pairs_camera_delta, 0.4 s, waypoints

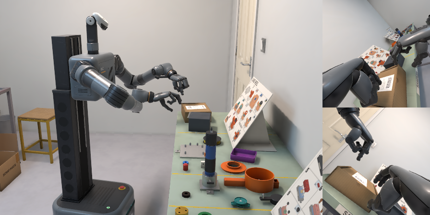R 78 -11 1846, 69 68 23, 72 -68 -14, 48, tips 17 15 124, 26 79 125, 6 80 125, -13 40 67. L 132 -89 1948, 33 94 -8, -49 25 83, 0, tips 24 -44 81, 24 -48 124, 6 -43 75, -13 -40 67. Base. Camera 582, 0 -96 -27

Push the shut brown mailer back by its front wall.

R: position x=-9 y=-30 z=-69 rotation rx=-0.8 ry=-4.7 rz=+10.5 grip=+1 thumb thumb_x=+0 thumb_y=-1 thumb_z=+0 index index_x=+0 index_y=+1 index_z=+0 middle middle_x=+0 middle_y=+1 middle_z=+0 ring ring_x=+0 ring_y=+0 ring_z=+0 | L: position x=-21 y=-59 z=+50 rotation rx=+10.1 ry=-9.0 rz=-2.3 thumb thumb_x=+0 thumb_y=+0 thumb_z=+1 index index_x=+0 index_y=-2 index_z=+0 middle middle_x=+0 middle_y=-1 middle_z=+0 ring ring_x=+0 ring_y=+0 ring_z=+0 | base forward=+0 left=+0 turn_left=+0.0
